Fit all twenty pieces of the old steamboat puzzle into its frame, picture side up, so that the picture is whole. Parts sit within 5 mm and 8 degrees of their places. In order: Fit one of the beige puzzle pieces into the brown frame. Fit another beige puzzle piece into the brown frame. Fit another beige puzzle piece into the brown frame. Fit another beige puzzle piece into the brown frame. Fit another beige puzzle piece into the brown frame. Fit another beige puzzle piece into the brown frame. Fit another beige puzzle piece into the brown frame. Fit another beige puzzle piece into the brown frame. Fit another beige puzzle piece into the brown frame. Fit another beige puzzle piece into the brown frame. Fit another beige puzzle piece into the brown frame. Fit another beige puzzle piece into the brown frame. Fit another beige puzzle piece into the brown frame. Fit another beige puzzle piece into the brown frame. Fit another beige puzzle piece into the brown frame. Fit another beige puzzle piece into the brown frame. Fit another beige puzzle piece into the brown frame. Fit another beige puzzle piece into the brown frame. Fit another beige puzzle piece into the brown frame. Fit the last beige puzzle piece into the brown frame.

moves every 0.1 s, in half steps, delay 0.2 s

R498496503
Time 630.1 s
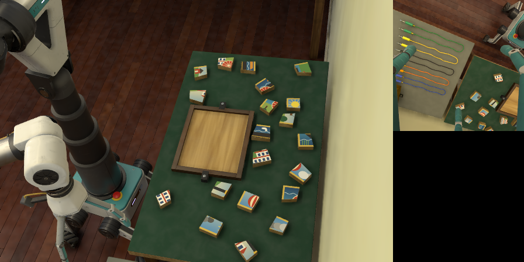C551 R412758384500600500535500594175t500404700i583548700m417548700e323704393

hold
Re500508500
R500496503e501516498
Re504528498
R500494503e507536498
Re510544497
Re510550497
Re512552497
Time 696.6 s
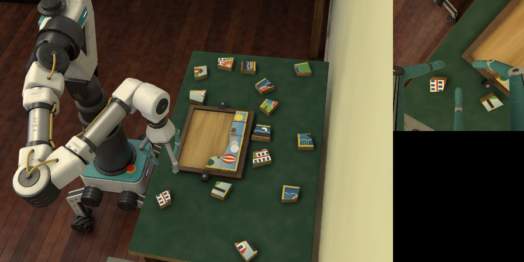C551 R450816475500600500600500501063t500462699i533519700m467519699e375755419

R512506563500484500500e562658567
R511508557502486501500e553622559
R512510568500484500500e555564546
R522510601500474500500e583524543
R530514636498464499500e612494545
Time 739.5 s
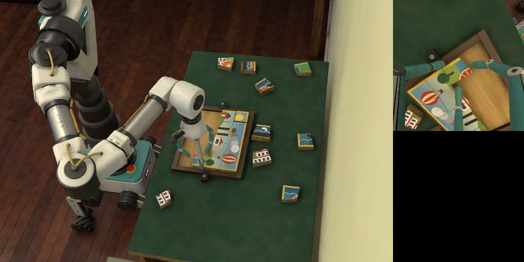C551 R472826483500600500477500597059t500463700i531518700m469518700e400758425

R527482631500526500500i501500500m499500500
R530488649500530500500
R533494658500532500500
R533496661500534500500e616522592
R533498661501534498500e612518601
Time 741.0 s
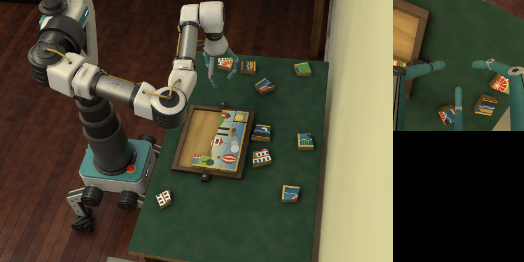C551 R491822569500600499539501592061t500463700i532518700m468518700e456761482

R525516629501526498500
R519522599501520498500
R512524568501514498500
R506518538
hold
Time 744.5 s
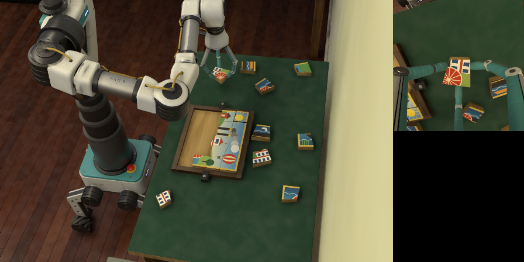C551 R491821569501600500586499550050t500470699i527516699m472516699e458760487

R463496343499570502500t500505499i494495498
R463498343499570502500
R462498345499570502500e403496378
R462498345497570500500e395492381
R462498345497572500500e389488389
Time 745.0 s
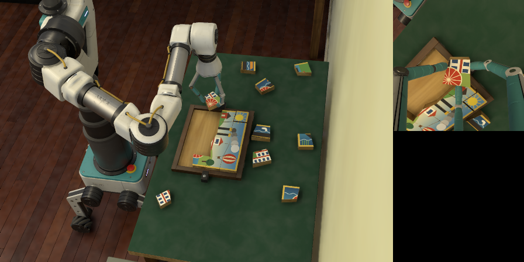C551 R484821537501600500600499504050t500469699i527515699m473516699e444762459

R463500346499570502500e384488398
R466504359500564500500e386488412
R473508376500556500500
R477512406497542500500
R484514436497530500500m506495498
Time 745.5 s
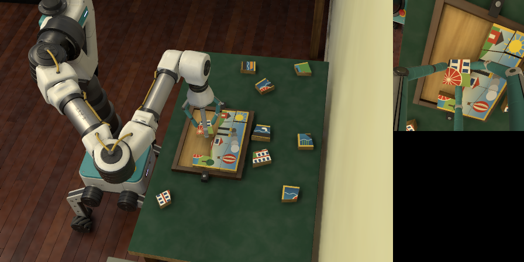C551 R477822506500600500590500457050t500469699i527515699m473516699e422760437

R492510465
hold
hold
hold
hold
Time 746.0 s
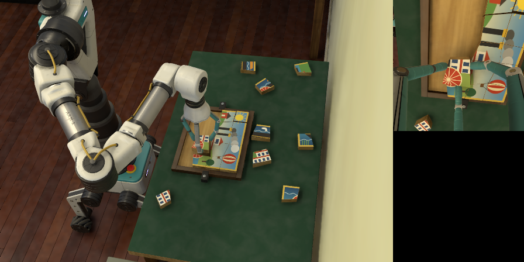C551 R475824495500600499582499443050t500469699i527515699m473516699e411759430

R496508502498502496500
R495520503495504491500
R493526499489504481500
R496522499486502476500
R498514499486500479500
R502506497490500484500t500504499i495497499m504496499
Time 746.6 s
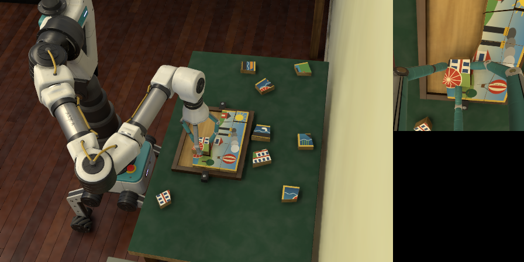C551 R474827495504600497581495441050t500469699i527515699m473516699e410761430

Rt500501500i498499500m501499500
R501500498t500499500i501500500m500501500
Rt500499500i501501500m499501500
Rt500499500i502501500m498501500
Rt500498500i502502500m498502500
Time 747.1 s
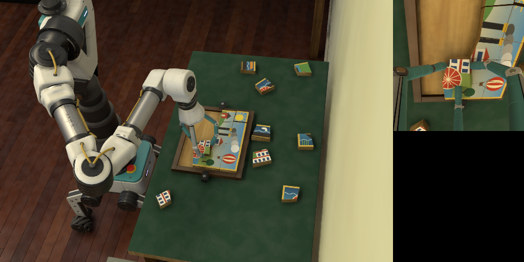C551 R475829494514599490580483442051t500468700i528515699m472516699e408763429

Rt500498500i502501500m497502500
Rm497502500
Rm498501500
hold
Rt500499500i501501500m501499500
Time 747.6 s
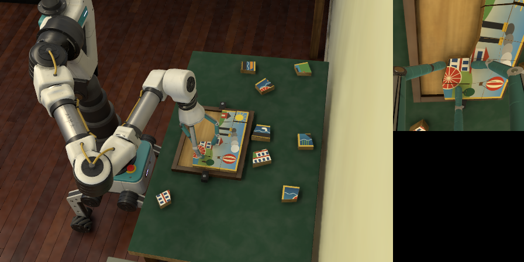C551 R476829493515598490580483442058t500465700i530517699m469518699e408763429

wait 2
R497482500500498500500
R495466496499496502500
R488454486499488502500
R477452471499478504500t500502500i498499500m501499500
R458462444498460509500t500505499i495497499m505497499
R438472418497444513500t500501500i499500500m501499500
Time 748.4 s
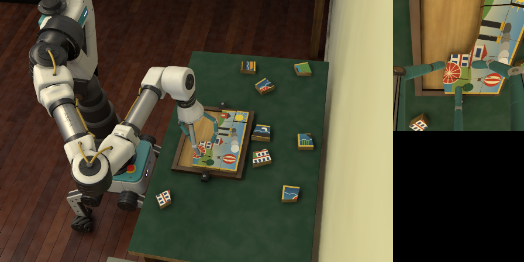C551 R475826493514599490581483444059t500464700i531518699m469518699e407761429

R419484393499428517500
R409492377499416517500m498501501
R403496368501408518500
R402498366502406517500
R409504377503412515500
